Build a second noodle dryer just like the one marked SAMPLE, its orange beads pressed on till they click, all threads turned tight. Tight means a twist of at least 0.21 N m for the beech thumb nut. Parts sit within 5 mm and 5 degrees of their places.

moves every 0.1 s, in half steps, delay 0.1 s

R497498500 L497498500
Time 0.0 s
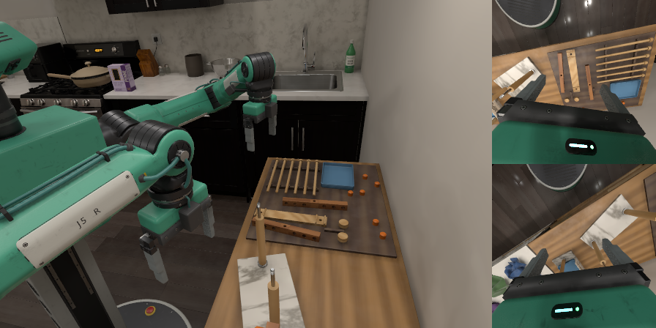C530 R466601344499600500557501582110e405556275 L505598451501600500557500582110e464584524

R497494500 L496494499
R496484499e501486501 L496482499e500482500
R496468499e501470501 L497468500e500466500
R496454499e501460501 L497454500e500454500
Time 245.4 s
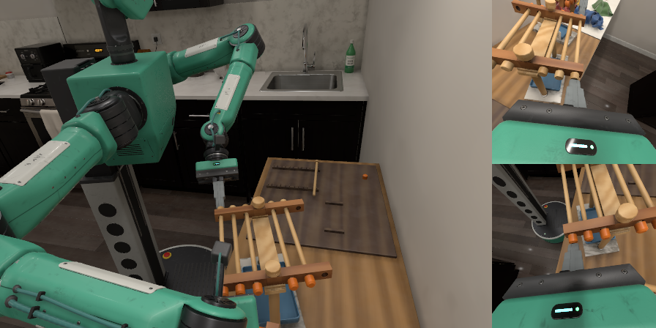C530 R480619333494572569600500509000e396569326 L477617399508555417401499490000e497538518

hold
R498500520 L501498487
R498500511 L500498494
R499500504503498500523 L499498499497500497523
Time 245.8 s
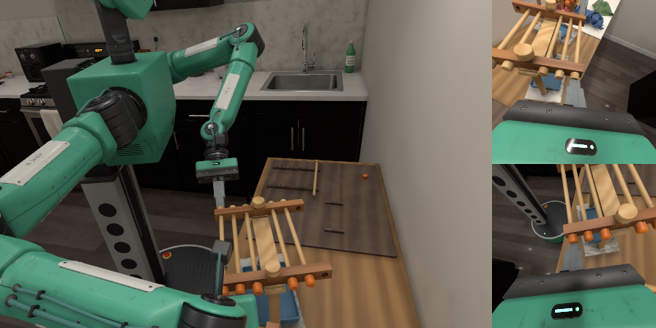C530 R481619333494572570600500509000e397569326 L477617399508555417401499490000e497538518

R500500500 L499498504
R497498503 L497498503
R495498512 L500498494
R494496519 L499498486
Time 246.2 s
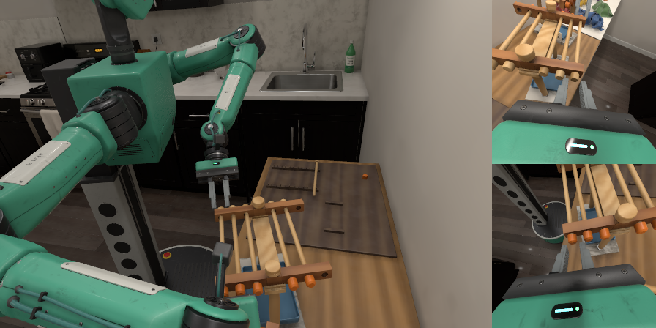C530 R481619333493571570600500510023e397569326 L477617399509554416401500490023e498538519

R496498520 L498498485
R498498514 L498498490
R499498510
R499496504 L499498501
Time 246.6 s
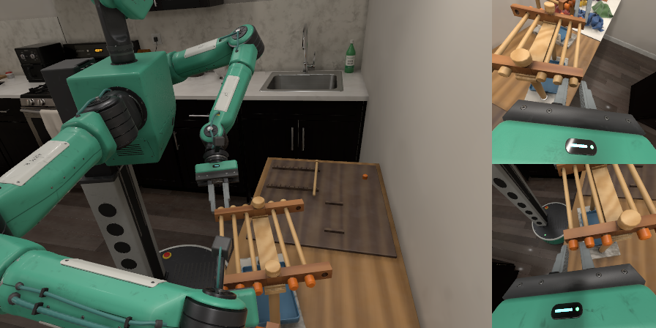C530 R480619336493571570600500510023e396569326 L477617395509554416401500490023e497538516

hold
R496496502500500500477 L499498501500500500477
hold
R499498501
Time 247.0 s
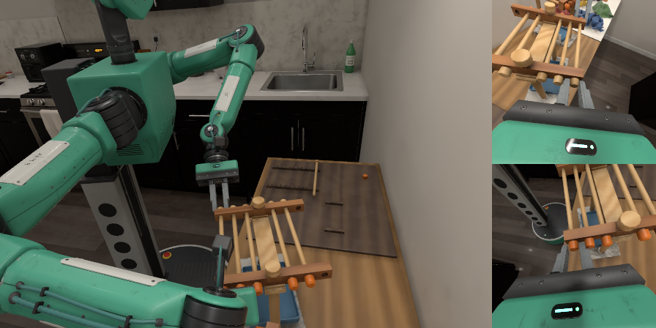C530 R480619336493571570600500510017e396569326 L477617395509554416401500490017e497538516

L497498503
R499498501
R499498499 L498498506
L496498507
hold
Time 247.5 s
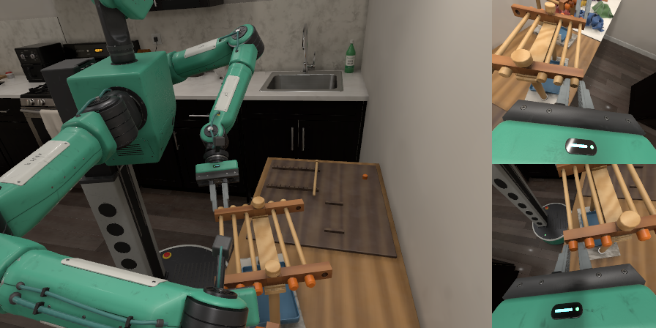C530 R480619336493571571600500510017e396569326 L477617395509554416401500490017e497538516

R497498497
hold
hold
R497498497500500500510 L498498506500500500510
R497498497500500500506 L498498506500500500506
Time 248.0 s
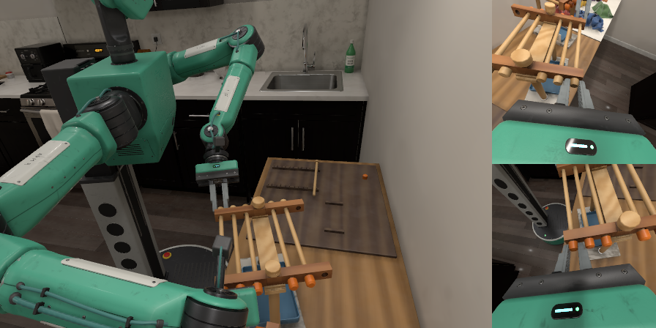C530 R480619336493570571600500510020e396569326 L477617396509554416401500490027e497539516

hold
hold
R500492500 L498496509
R500482492 L497490519
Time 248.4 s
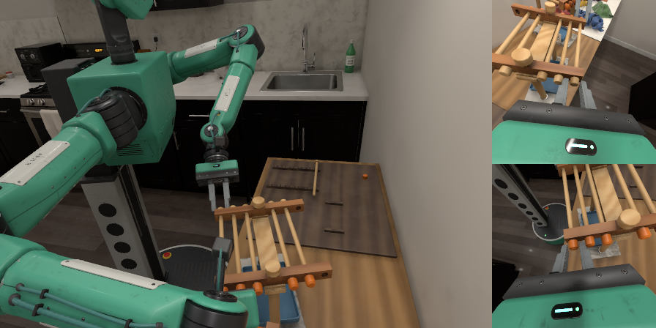C530 R480619336493570571600500510023e396569326 L477617396509554416401500490023e497538517

R501468487 L501488535
R501452487 L510490552e513496546
R507444498496496499500 L525498568500504500507e520506568
R517444517491488498500 L543510584500506500500
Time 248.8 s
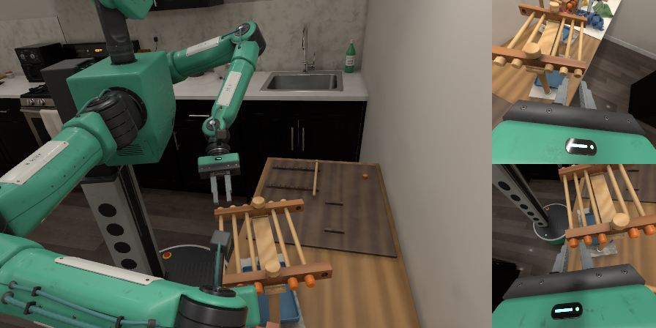C530 R481612333493571570600500510023e397569326 L479616404509554416401500490023e499537523

R532452545487480494507 L558520594499506501500
R548466569483472493500 L565528601499508501500
R559482587478466491500 L570532602500508500500
R565494595474462490500 L570530602500508500500
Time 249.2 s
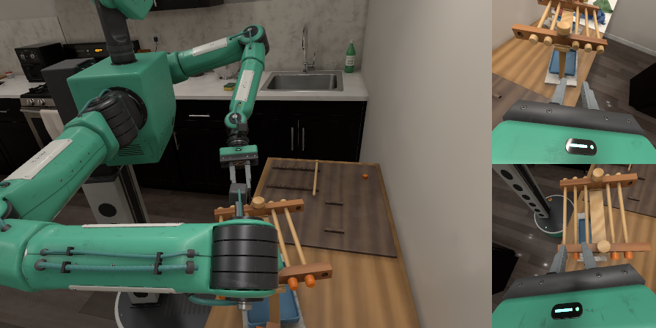C530 R491604345484580558595498530030e408566325 L493621427504554416400500496030e504543551

R568502598474460487500 L570530602500508500500
R570506599474460487500 L570532602500508500500
R571508601475460486500e606470519 L570532602500508500500
R573510602476460484500e608466526 L571532603500508500500
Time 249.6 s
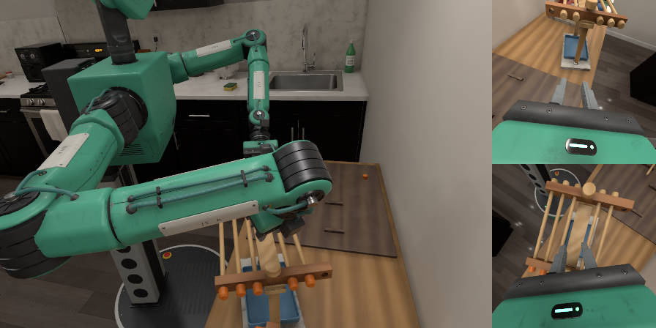C530 R506605366477591536582499557030e428561327 L509628448499554416400500501030e503549572

R574508601480460480500 L571530603500508500500
R575508599482460478500 L570532602500508500500
R575508599483460477500 L568530601500508500500e483524552
R575512602484460475500 L570532602500508500500
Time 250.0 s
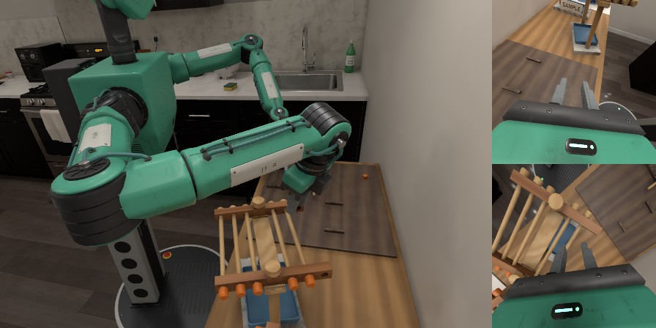C530 R521607384482597518565498576030e445557332 L522635467494553416400500507030e500554585

R575518599484460475500 L571530601500508500500
R575526599484462475500e593486561 L573532602500508500500
R574534598487462475500e586492563 L573530602500508500500
R574540598491462474500e580504563 L570532602500508500500
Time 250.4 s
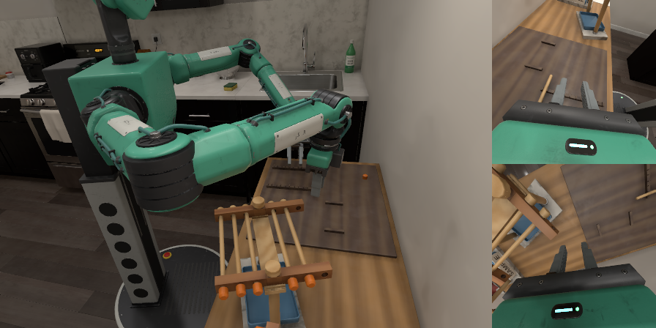C530 R540613407497600502536499593030e469553346 L540643491488553416401500513030e495561595

R575544596496462472500e573514562 L570530602500508500500
R577544598498462472500e569514567 L571532601500508500500
R575544599498462472500 L571532598500508500500
R575544599500462470500 L566528591499506499500
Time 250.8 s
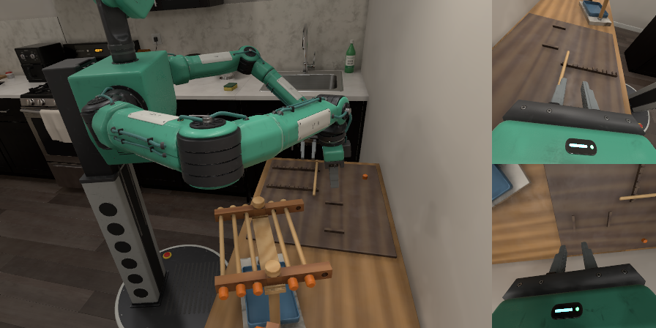C530 R554622424514599501512498599030e481555356 L553649510484553417402500519030e495567596

R575542599501462472500 L553522576499506499500e506558476
R575542599501462472500 L539518559
R574542601504462471500 L522510536
R574542601507462471500e544538574 L509502514
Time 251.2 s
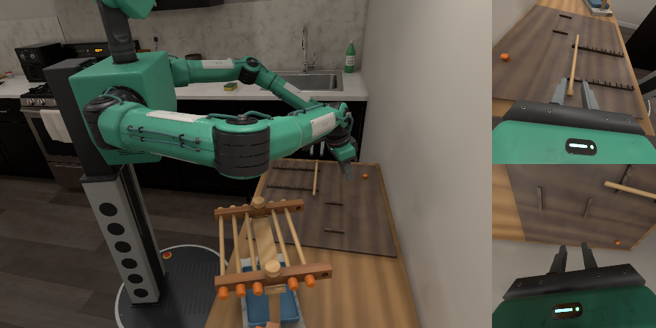C530 R571631446532595507483498599030e492560371 L564654526481552417402500522030e496578593

R572540599510464474500
R573538602513464474500
R573542602515464474500
R573542602515462474500
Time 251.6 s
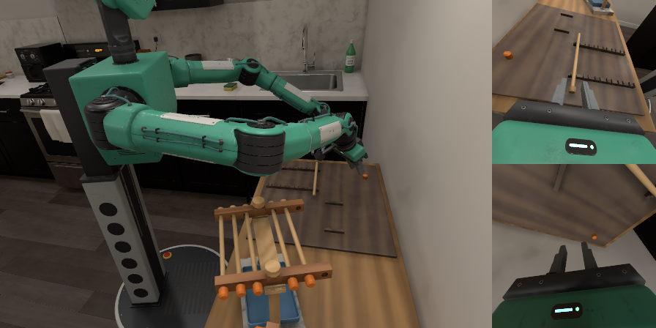C530 R589641471545585527454497588030e502573390 L565654526481552417402500522030e496579592

R569540597514464475500e520566592
R563536591513466477500 L496498499500502500500
R554528575512472481500
R540524554509480487500
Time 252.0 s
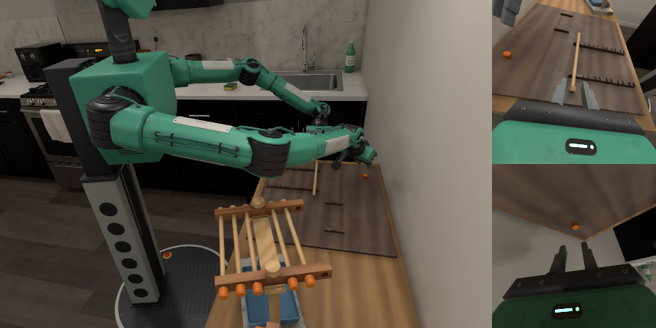C530 R602649491548575546432498574030e505586409 L565654527481552417403500523030e496579592

R524514530506488490500
R509504508
hold
R498496493
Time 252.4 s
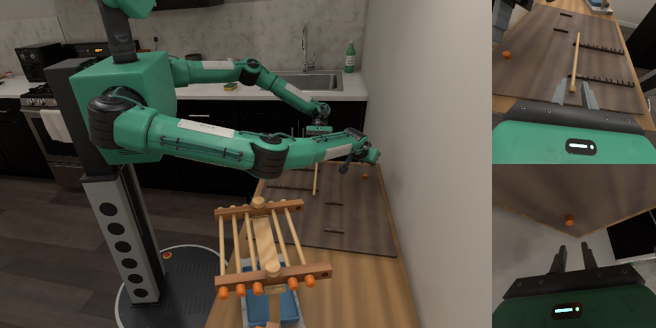C530 R606651495548571551428499569030e505590415 L564654527480552417403500523030e496579592

hold
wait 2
R495498493 L500498497
hold
hold
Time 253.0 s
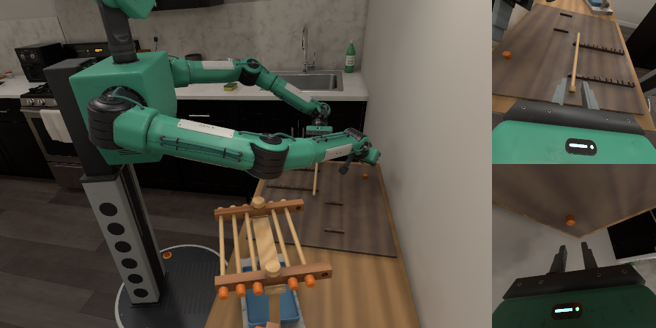C530 R606652494548571551428499570030e505590414 L565654526480552417403500523030e496579591

hold
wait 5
R496498499 L496500499
R496510499 L496510499
R496524499 L494524498
